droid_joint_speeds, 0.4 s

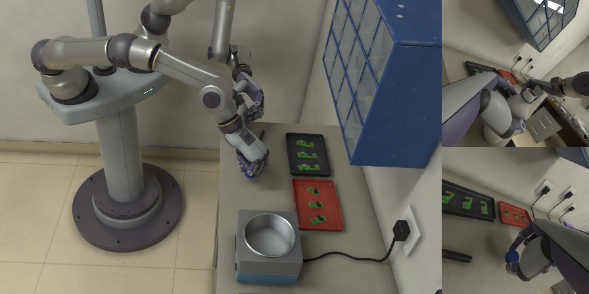R joints -23 67 45 -35 41 25, 748 1 42, 2 0 -100, 98 21 2, 4, tips 15 30 137, 24 69 138, 5 32 79, -11 28 71. L joints 0 35 131 -33 -57 73, 580 106 95, 31 -92 -22, -95 -32 2, 46, tips 17 -20 136, 25 -81 138, 6 -84 138, -15 -84 134. Camera 1283 -655 952, -51 50 -70, 67 74 5

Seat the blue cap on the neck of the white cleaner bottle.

[-0.18, -0.26, -0.03, 0.35, 0.27, -0.58, 1.00, 0.000, 0.000, 0.000, 0.000, 0.000, 0.000, 0.000, 0.000, 0.000, 0.000, 0.000, 0.000, 0.00, 0.01, 0.00, 0.00, -0.01, -0.01, 0.71, 0.000, 0.000, 0.000, 0.000, 0.000, 0.000, 0.000, 0.000, 0.000, 0.000, 0.000, 0.000]
